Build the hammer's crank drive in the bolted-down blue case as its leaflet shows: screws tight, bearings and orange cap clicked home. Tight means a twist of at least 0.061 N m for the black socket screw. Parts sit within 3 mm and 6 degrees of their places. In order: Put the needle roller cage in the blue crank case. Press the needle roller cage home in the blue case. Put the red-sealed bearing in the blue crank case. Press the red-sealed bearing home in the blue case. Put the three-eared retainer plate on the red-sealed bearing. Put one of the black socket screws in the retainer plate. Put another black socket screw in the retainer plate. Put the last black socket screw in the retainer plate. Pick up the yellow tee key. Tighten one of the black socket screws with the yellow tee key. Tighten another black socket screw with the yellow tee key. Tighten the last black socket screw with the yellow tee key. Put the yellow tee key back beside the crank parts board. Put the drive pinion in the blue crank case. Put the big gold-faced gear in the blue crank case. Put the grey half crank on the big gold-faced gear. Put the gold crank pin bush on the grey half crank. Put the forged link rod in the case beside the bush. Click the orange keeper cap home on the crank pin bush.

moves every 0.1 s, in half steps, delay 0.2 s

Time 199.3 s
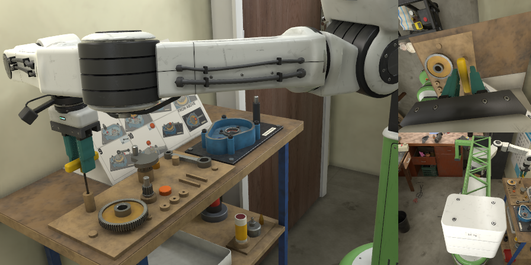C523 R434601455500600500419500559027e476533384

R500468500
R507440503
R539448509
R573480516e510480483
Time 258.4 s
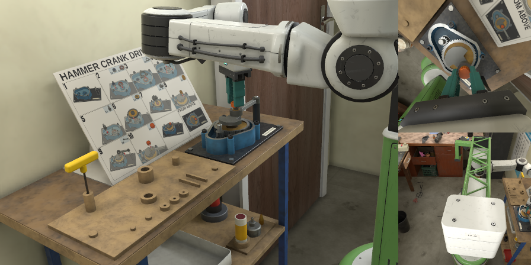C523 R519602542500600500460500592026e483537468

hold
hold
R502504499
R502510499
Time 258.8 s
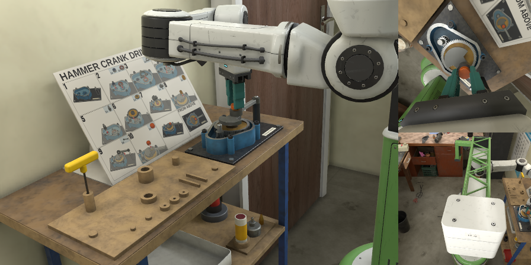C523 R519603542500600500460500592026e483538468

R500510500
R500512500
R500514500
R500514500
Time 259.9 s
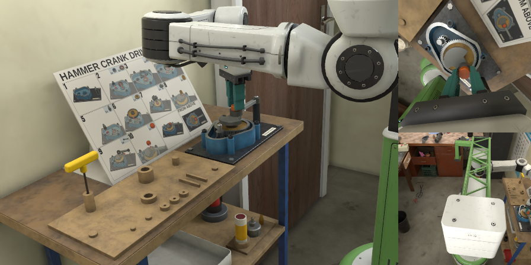C523 R519604542500600500460500591027e483539468

R502476499
R502460496e500470497
R505440484e497458490
R510422470e494454482
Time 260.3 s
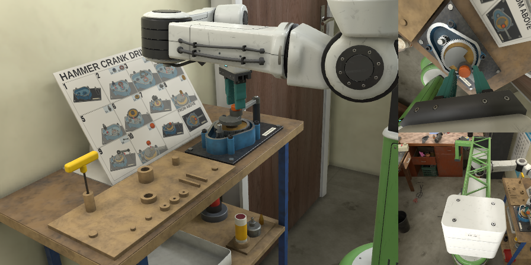C523 R519602542500600500460500591043e483538467

R515418457e492450471
R517426448
R518440450
R517452455
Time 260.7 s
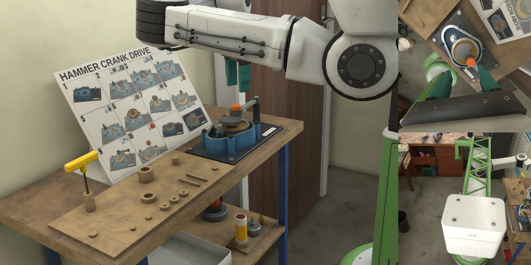C523 R521587536500600501460500591060e482528463

R511470467
R508482480
R503492490
hold
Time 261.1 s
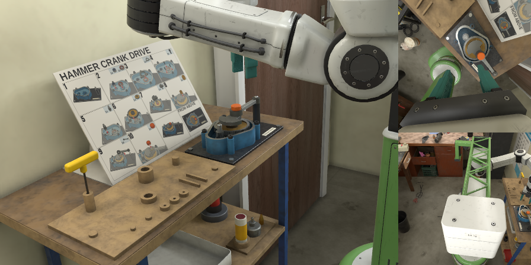C523 R525576526500600501460499592060e480522457

hold
hold
hold
hold
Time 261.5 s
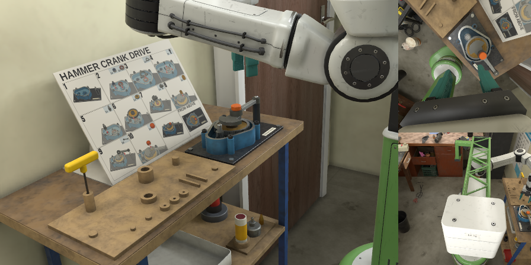C523 R525575525500600500460500591060e480521456

hold
hold
hold
hold
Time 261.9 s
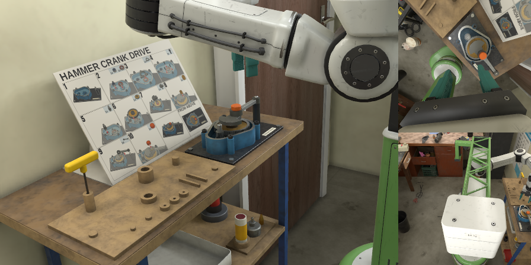C523 R525575525500600500460500592060e480522456

hold
hold
hold
hold
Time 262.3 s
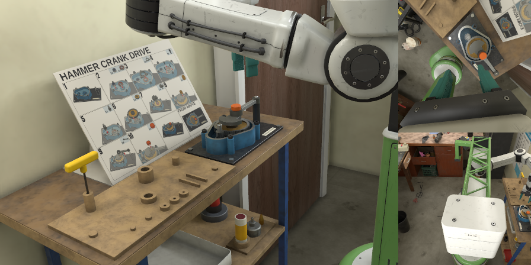C523 R525575525500600500460500592060e480522456

done
